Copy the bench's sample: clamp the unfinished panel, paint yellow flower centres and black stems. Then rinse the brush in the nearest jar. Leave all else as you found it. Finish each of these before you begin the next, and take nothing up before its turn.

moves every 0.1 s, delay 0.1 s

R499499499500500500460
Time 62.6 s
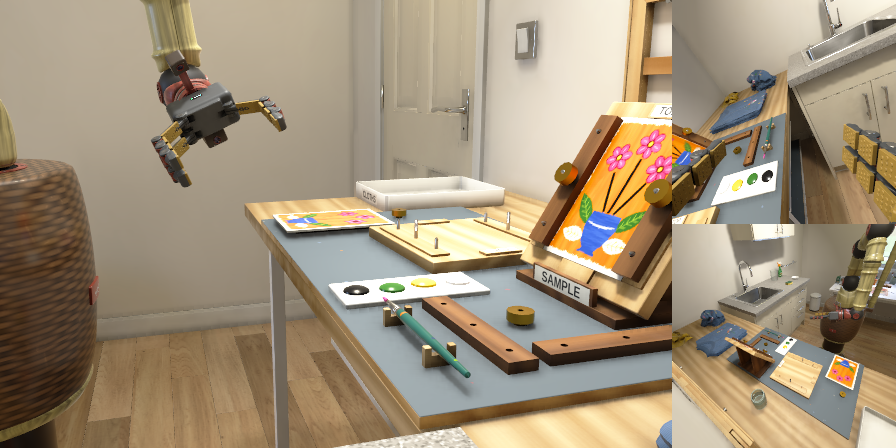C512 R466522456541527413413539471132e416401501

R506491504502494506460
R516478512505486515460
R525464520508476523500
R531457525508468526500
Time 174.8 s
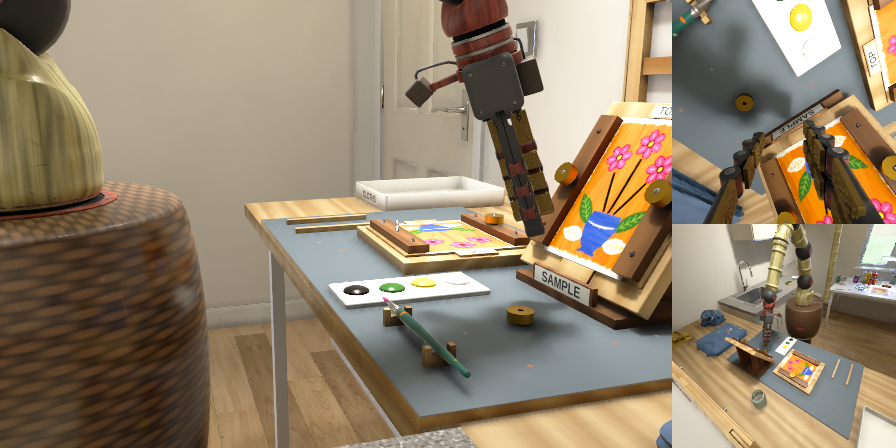C512 R555538426532594506526485595049e475387408

R493530479495476518500
R499509494498492506500
hold
hold
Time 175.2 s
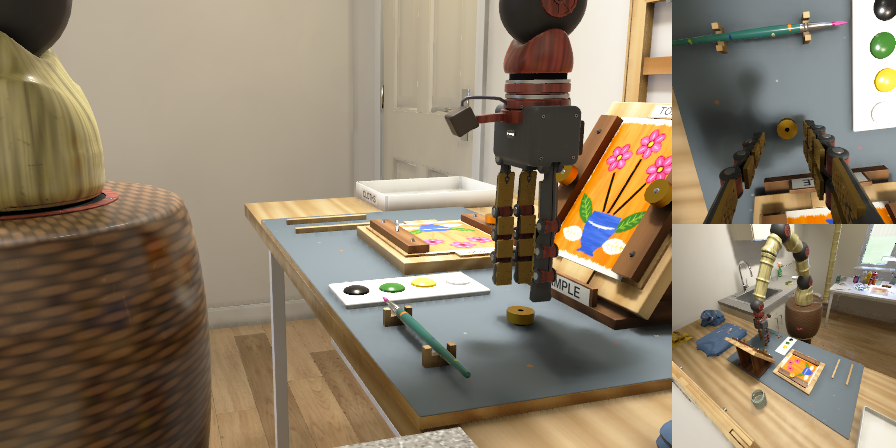C512 R550553413499600501481499598049e489398405

hold
hold
hold
hold
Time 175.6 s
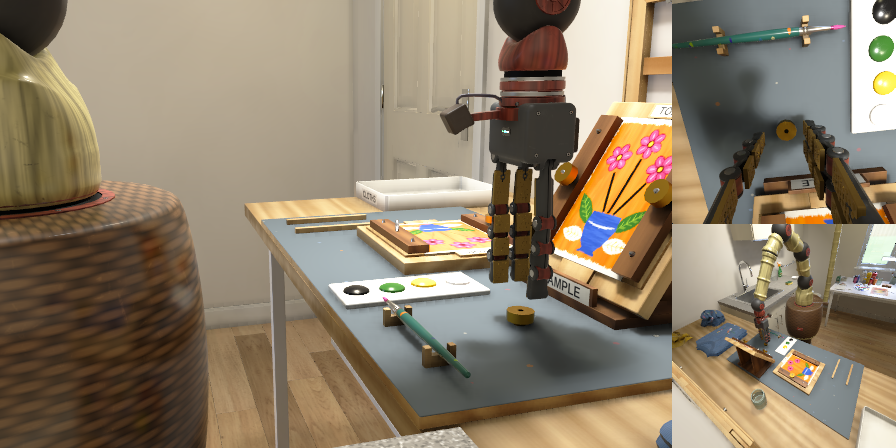C512 R549553414500600501481499598049e489398406

R498498500
R497498501
R497498502
hold
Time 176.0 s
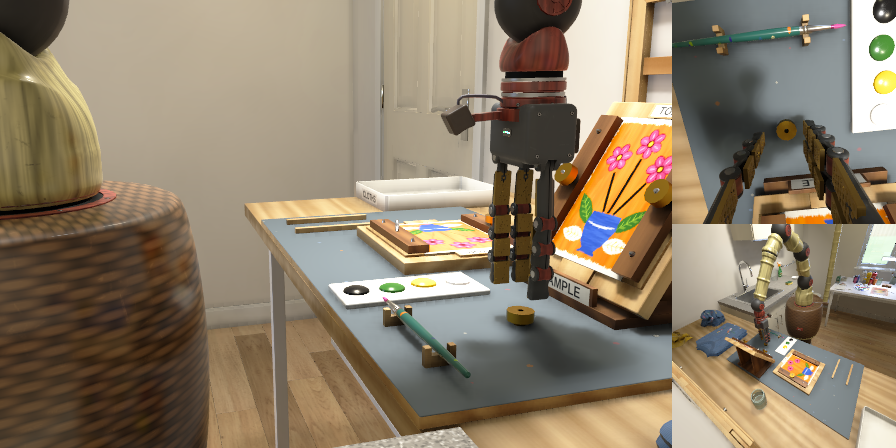C512 R550553414500600501481499598049e489398406

hold
hold
R499511500
R499522501499501500500
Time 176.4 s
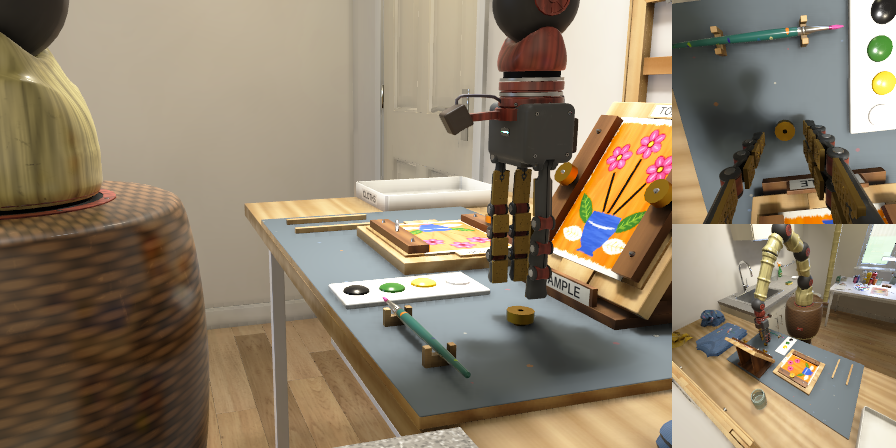C512 R549553414500600500481499598049e488398406

R499528501
R501522501
R499512500
hold
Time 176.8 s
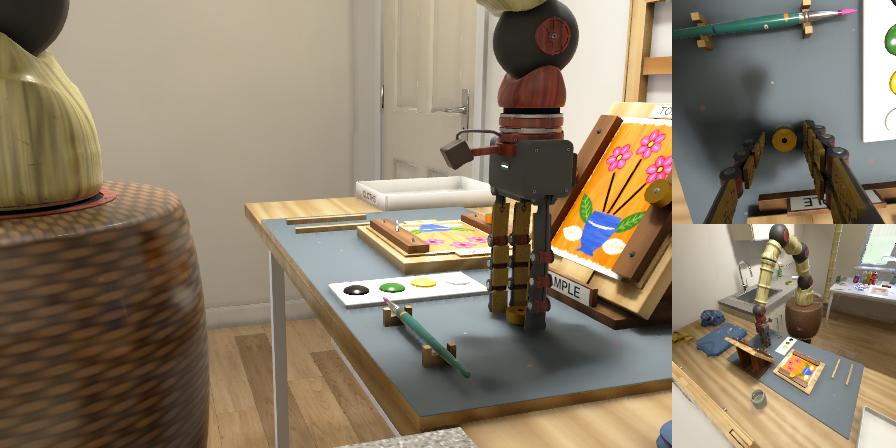C512 R550563415499600499481500598049e495404407

hold
hold
R498501500500500500490
R498501500500500500490
R498501500500500499490
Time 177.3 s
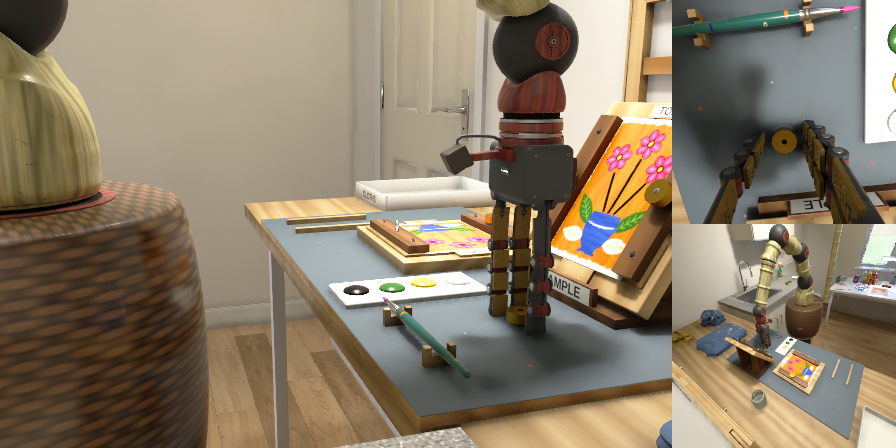C512 R550563415499600500481500598049e495404407

hold
hold
R498501499500500500460
R498501499500500500490
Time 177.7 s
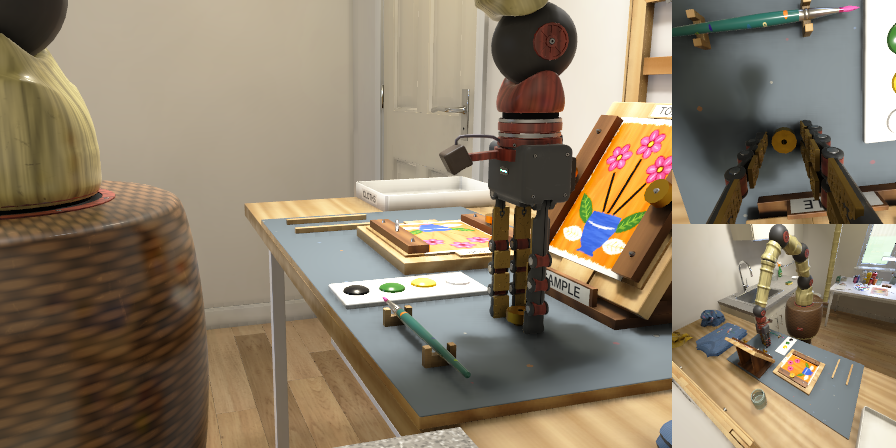C512 R550563415500600500482500598040e495404407

R498501499500499500490
R498501500500499500490
R498501500500500500490
R498501500500500500469
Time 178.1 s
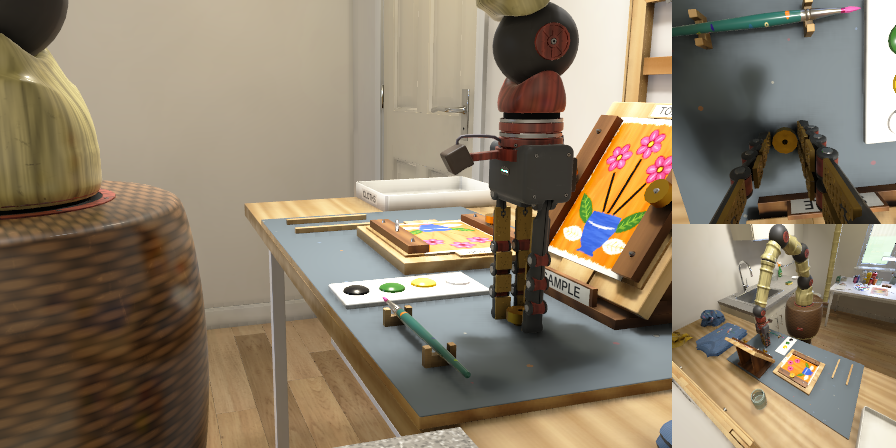C512 R550563414499600500481500598034e495404407

hold
R498501500500500499500
hold
hold
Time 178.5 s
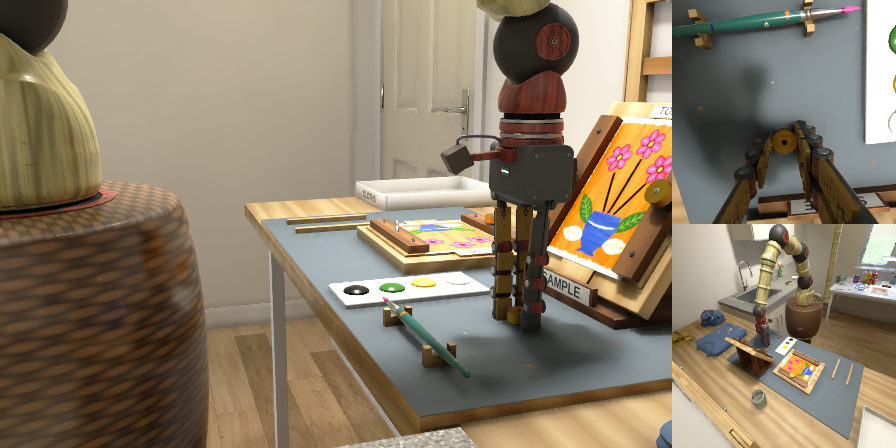C512 R550563414499600500481500598028e495404407

hold
hold
hold
R497486502500494496500
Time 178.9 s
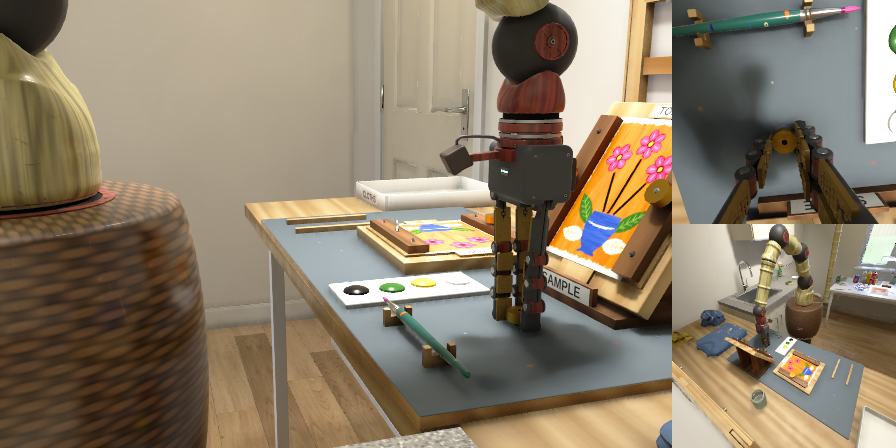C512 R550563414500600500481500598027e495404407

R496471506500485492500
R494459516500469484500
R491459524498457479500
R491465526496457478500
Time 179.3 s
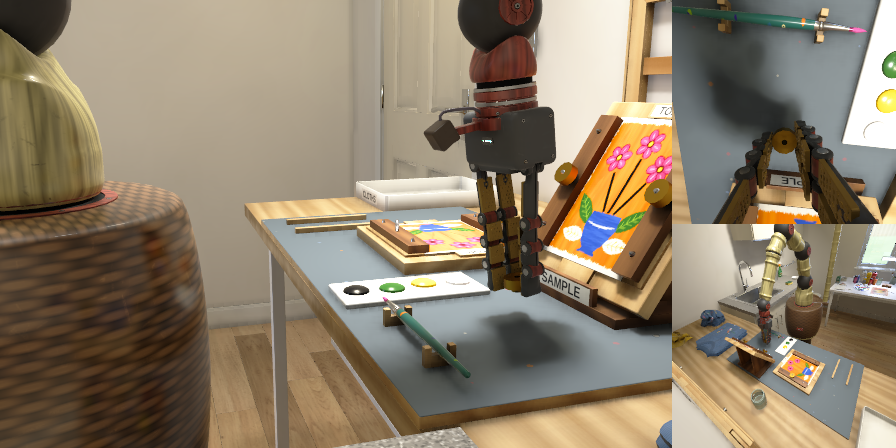C512 R548552419515599502453505588027e485396407

R492473524495463482500
R494478524495467485500
R492480530492463484500e479489507
R488480538489456481500
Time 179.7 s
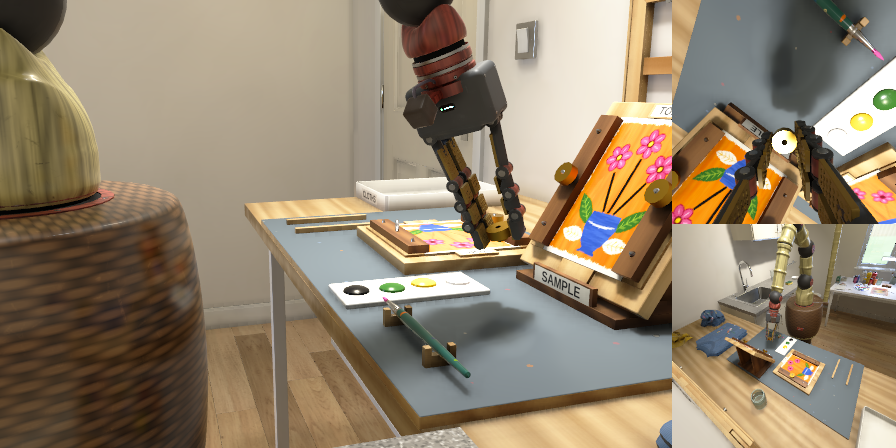C512 R546542428535593508421525556027e469388409

R483484547485451481500
R480490554482448483500
R480496557479446487500
R481499557477446491500
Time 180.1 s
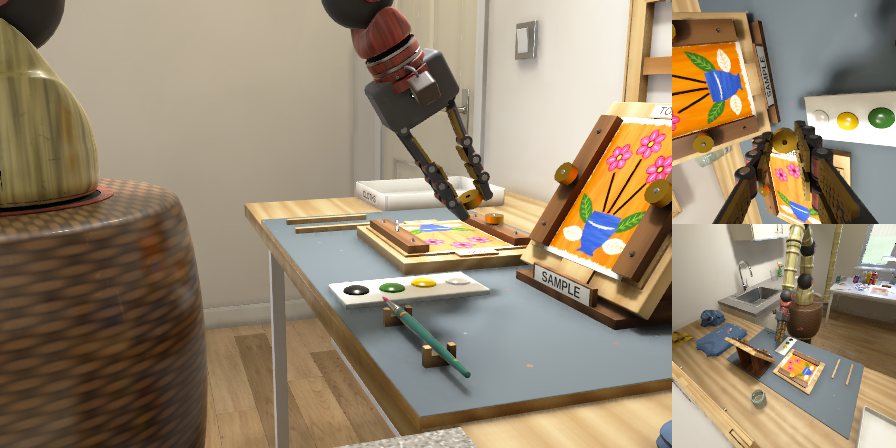C512 R539536448549585521417553481027e459386412

R482500552478450495500
R483500544480457499500
R485500538481461501500
R485502536482463503500
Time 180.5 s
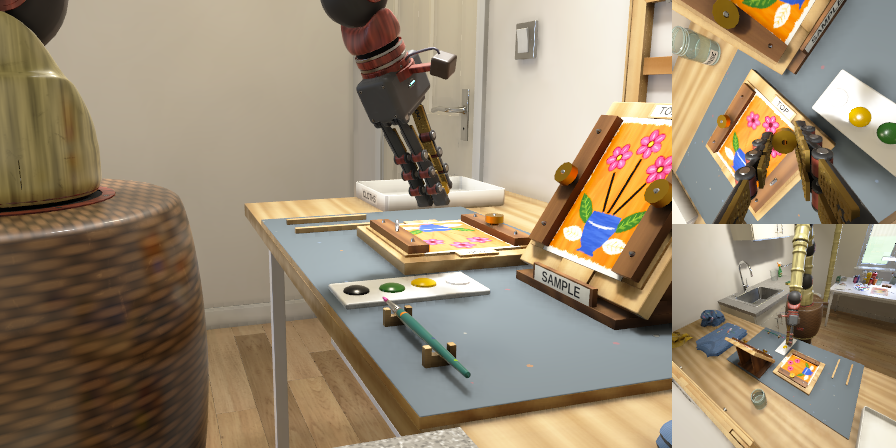C512 R533537467538589524455541421027e458387419

R485506537482462506500
R485509537482462508500
R485511537481458510500
R484514536481455513500
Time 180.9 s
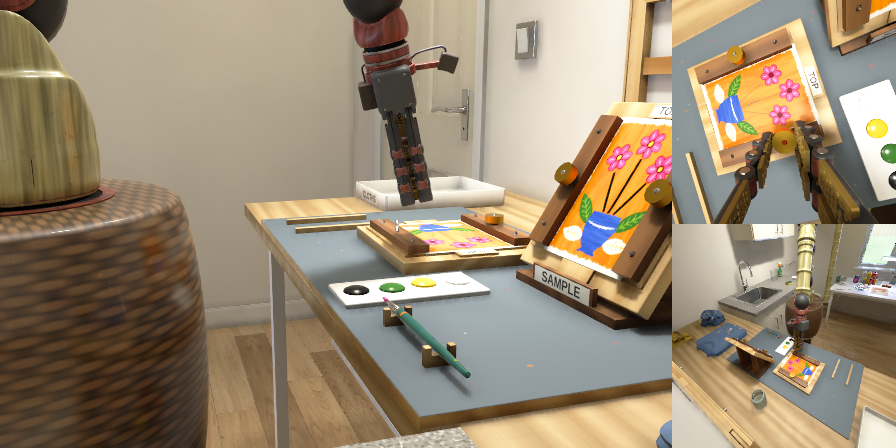C512 R528539480522596517496518402027e464388430

R488516528485462512500
R493517516490473509500
R497511504496486505500
hold
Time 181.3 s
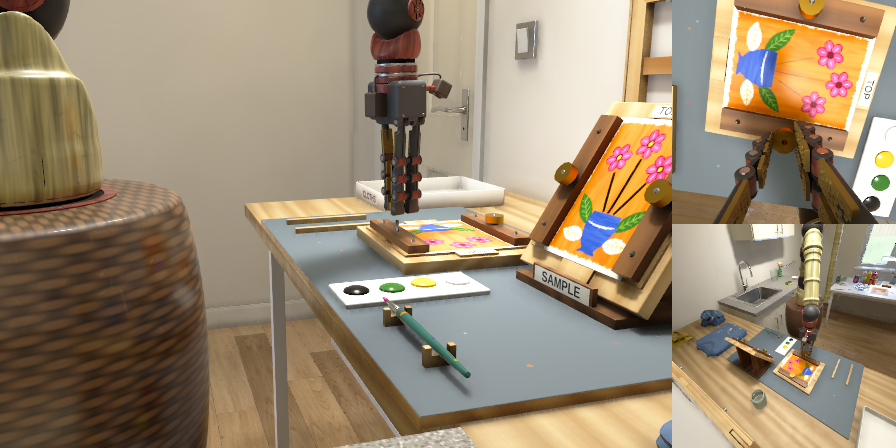C512 R524546492502600500545500411027e472397444

R500497498
hold
hold
hold
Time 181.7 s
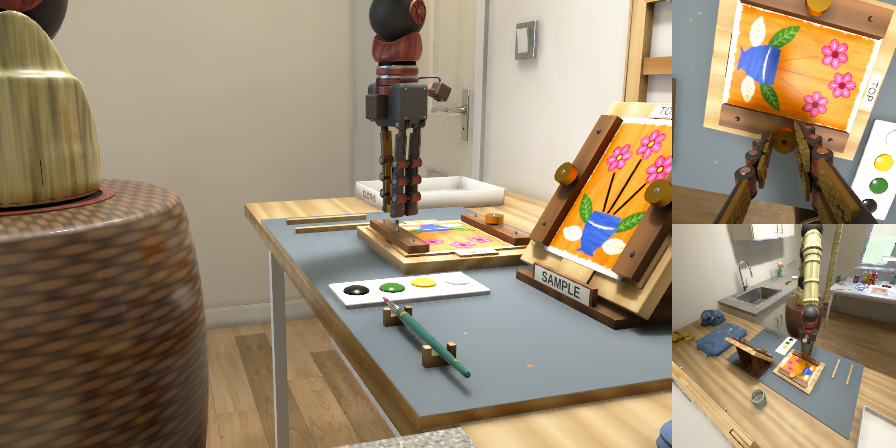C512 R523547492500600500549500413027e473398445

hold
hold
hold
R501498497
hold
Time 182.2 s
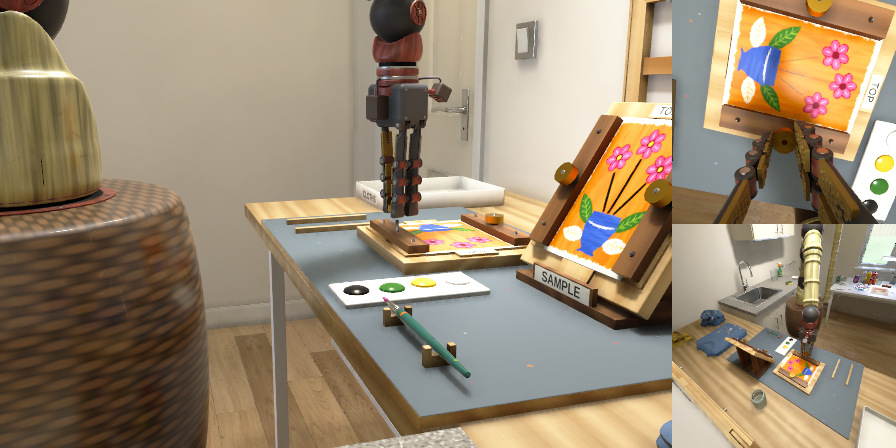C512 R523547492500600500549500413027e473398445

R501498498
hold
hold
R498500499
R498501500
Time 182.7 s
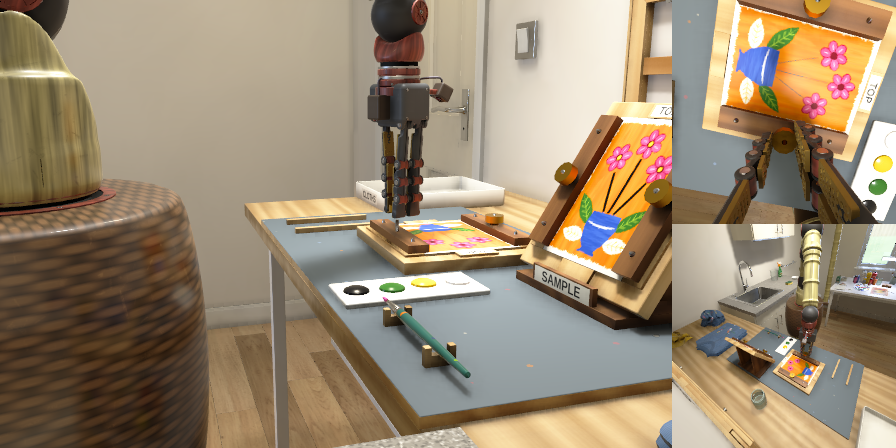C512 R524547492500600500549500413027e473398445

R498503500
R499503499
R499504498
R500505498
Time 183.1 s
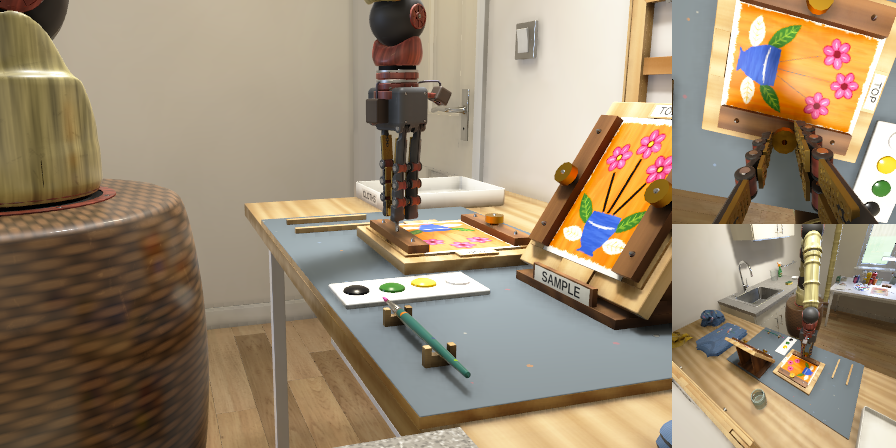C512 R523549492500600500549500413027e474399445

hold
hold
hold
R499502499
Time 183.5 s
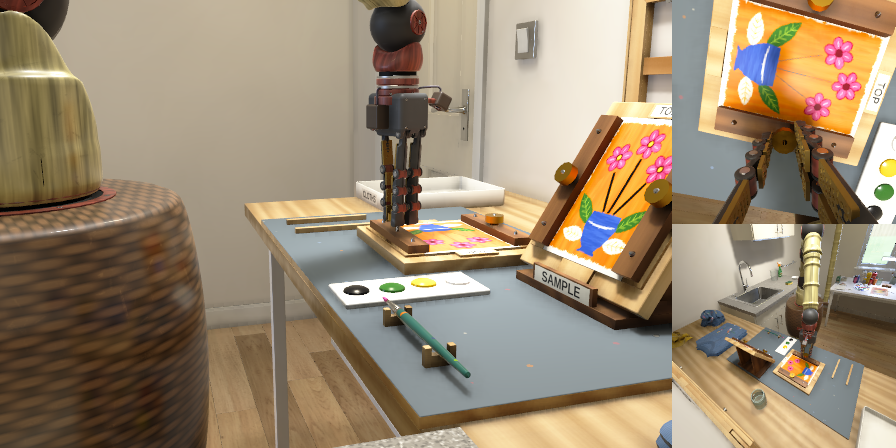C512 R523551492500600500549500413027e474400446

R499505499
R500505499
R500502499501504500500
R500500499501524500500
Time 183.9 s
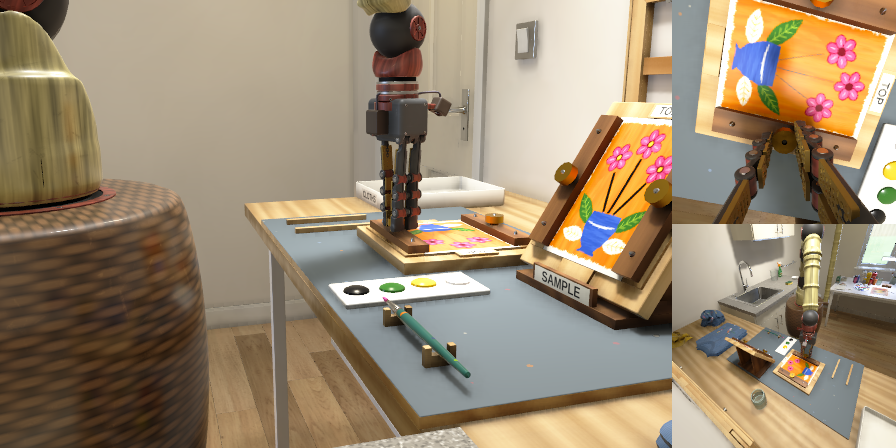C512 R523553492500600500548500413027e475401447

R500499500501547500500
R500499500500560501500
R500499500501563501500
R500499500501563500500
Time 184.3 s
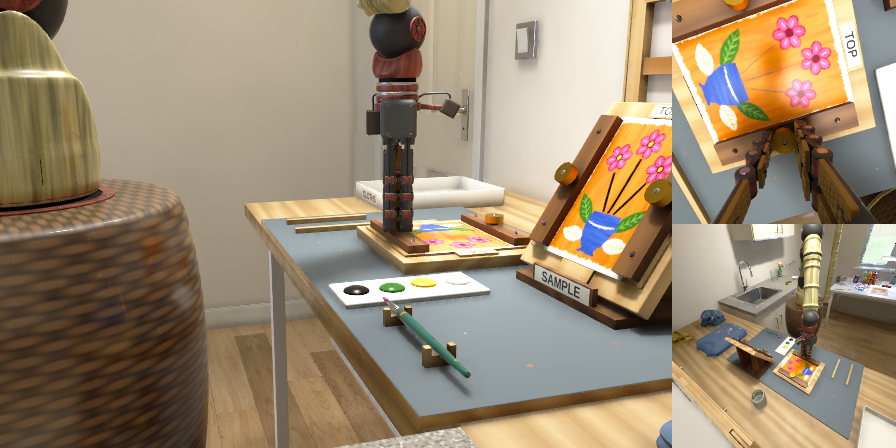C512 R523553492500600500496500400027e475401447

R500499500501563500500
R500499500501563500500
R500499500501563501500
R500499500501563500500
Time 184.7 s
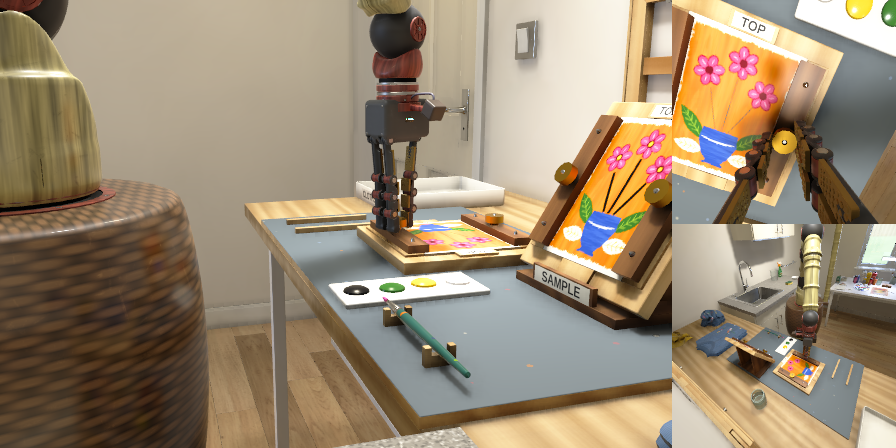C512 R524553492500600499414500449027e475401447

R500499500501563500500
R500499500501563500500
R500499500501563500500
R500499500502563500500
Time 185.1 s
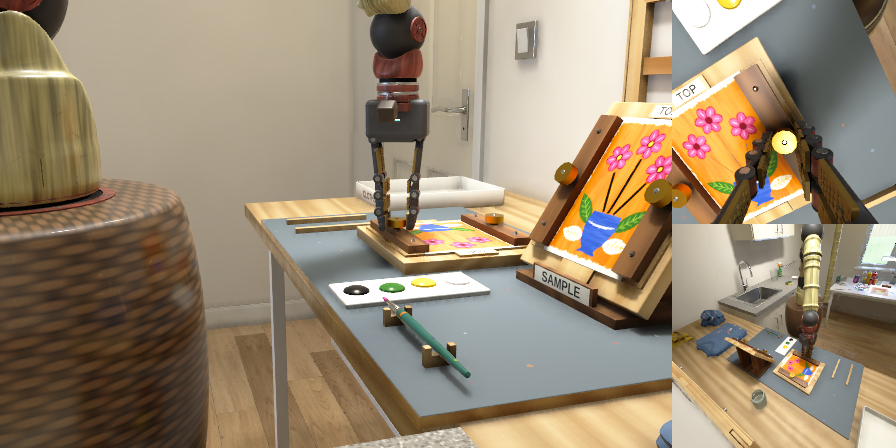C512 R524553492500600499406500535027e475401447

R500499499502563500500
R500499499501563500500
R500499499501563501500
R500499499501563501500
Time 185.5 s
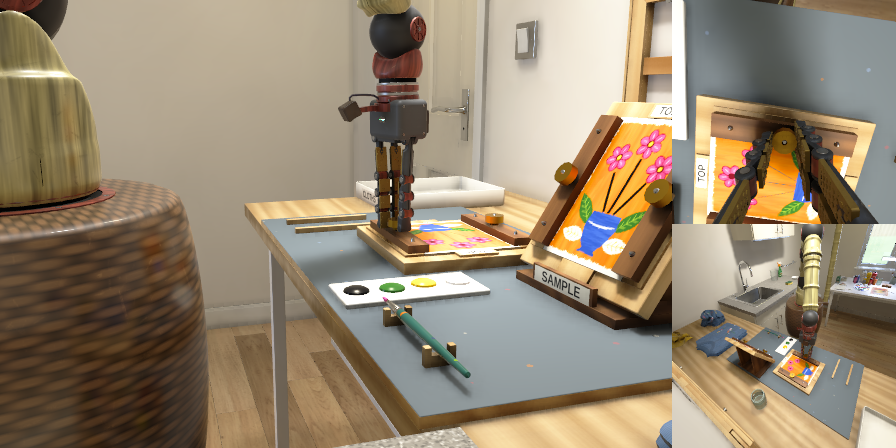C512 R524553492500600499468501595027e475401447

R500499499501563500500
R500499499501563500500
R500499499501563500500
R500499499501563500500
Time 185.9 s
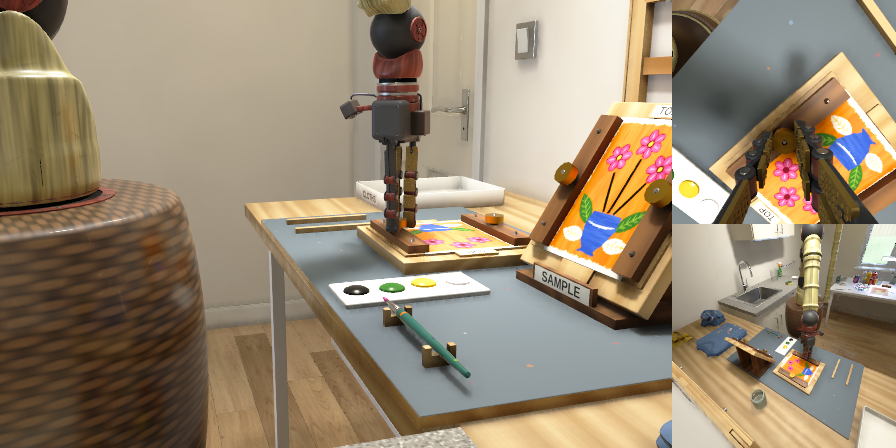C512 R523553492500600499544501590027e475402447

R500499499501563500500
R500499499501563500500
R500499499501563500500
R500499499501563500500
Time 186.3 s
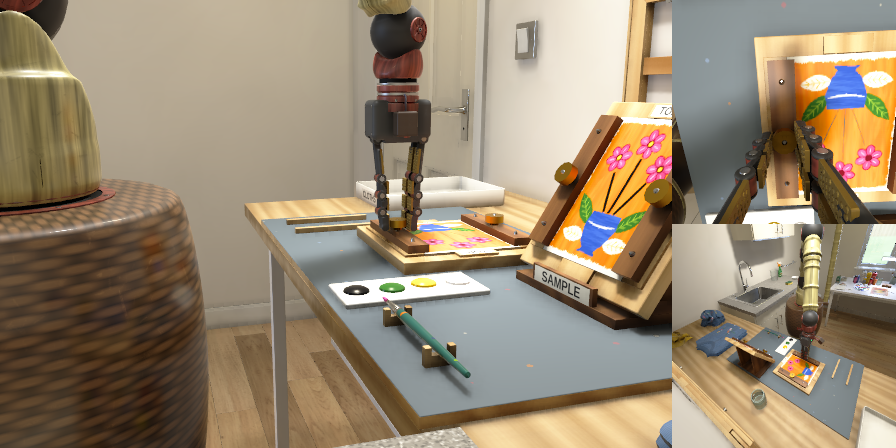C512 R523553492500600499598501522027e475402447

R500499499501559500510
R500499499501540500509
R500499499500519500500
hold
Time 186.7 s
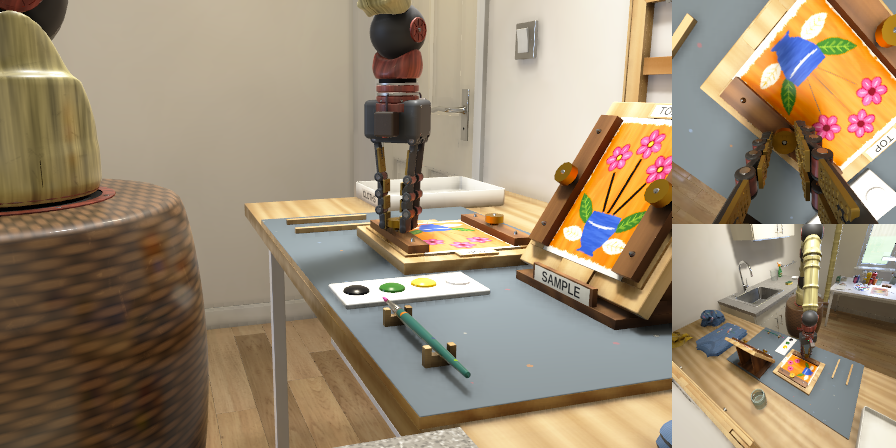C512 R523553492500600500584500446027e475402447

R500499499500501500500
hold
hold
hold
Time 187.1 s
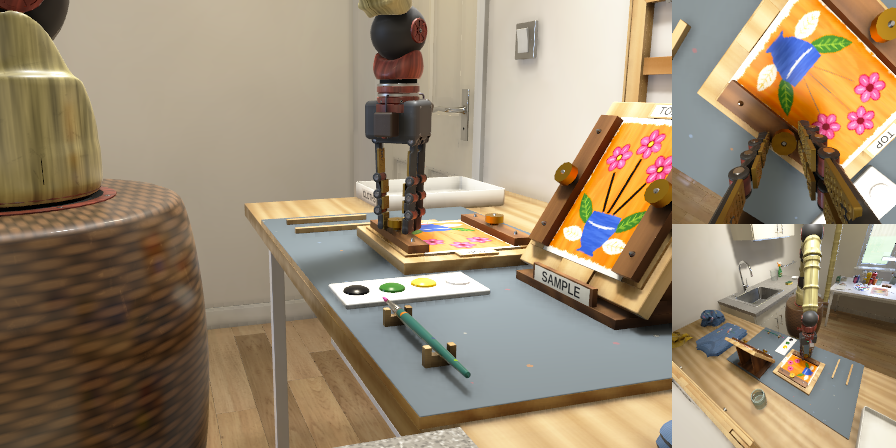C512 R524554492500600500582500443036e475402447

hold
hold
R500497499500475500500
R500495498500450499500
R500495498500438499500
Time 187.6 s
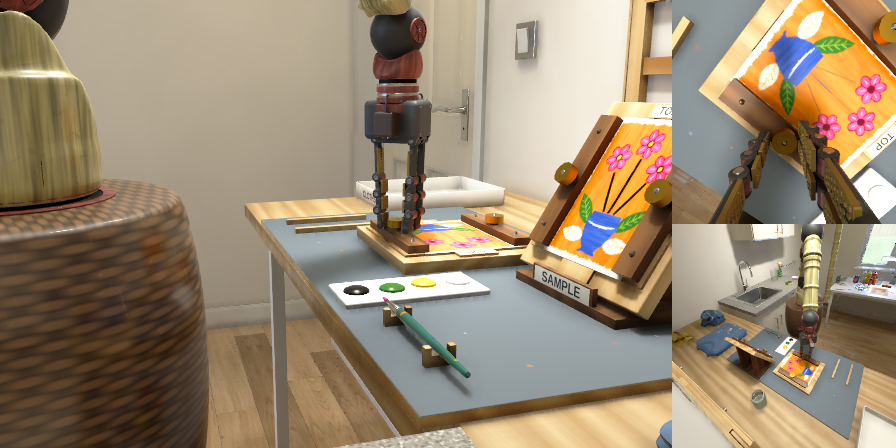C512 R523554492500600500584500446036e475402447

R499497498500437500500
R500498499500437500500
R501498499500437500500
R501498499500437499500
